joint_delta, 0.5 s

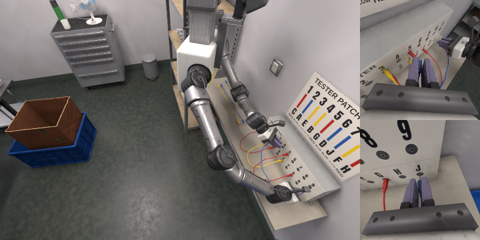R joints 55 49 -81 54 -15 26 -97, 677 -415 74, 73 50 -47, 56 -83 0, 11. L joints 38 -17 -63 79 -21 -71 -127, 529 -242 200, 84 -26 -47, -30 -96 0, 10. Torso joints 453. Base. Camera 243 -880 1004, -26 58 -77, 93 37 -3

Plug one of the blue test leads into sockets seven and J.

R494492505487502503492489 L518496495481512504512490
